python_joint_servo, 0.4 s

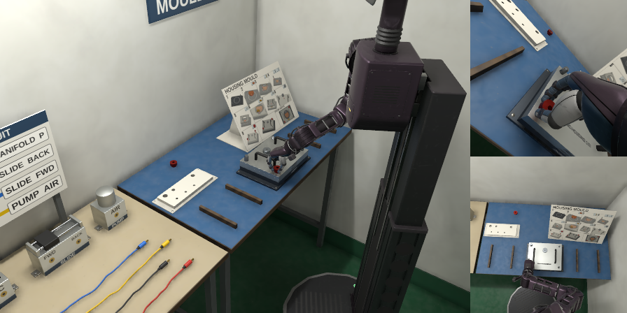R joints -10 35 -39 115 -17 -76 78, 327 -181 81, -1 -2 -100, 90 -44 0, 16, tips 18 26 103, 20 52 104, 8 58 105, -9 36 47, -18 36 42. Torso joints 882. Base. Camera 326 1173 1070, 10 -82 -57, -99 -12 0
arm.servo_j([-0.167, 0.606, -0.679, 2.012, -0.298, -1.321, 1.353])
arm.gripper.move(0.016)
arm.move_thumb(0.018, 0.026, 0.103)
arm.move_index(0.020, 0.052, 0.104)
arm.move_middle(0.008, 0.058, 0.105)
arm.move_ring(-0.009, 0.036, 0.047)
arm.move_little(-0.018, 0.036, 0.042)
torso.move(0.882)
base.move(0.000, 0.000, 0.000)

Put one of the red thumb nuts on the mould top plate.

arm.servo_j([-0.184, 0.568, -0.641, 2.011, -0.320, -1.361, 1.360])
arm.gripper.move(0.000)
arm.move_thumb(0.014, 0.061, 0.085)
arm.move_index(0.017, 0.037, 0.099)
arm.move_middle(0.004, 0.032, 0.092)
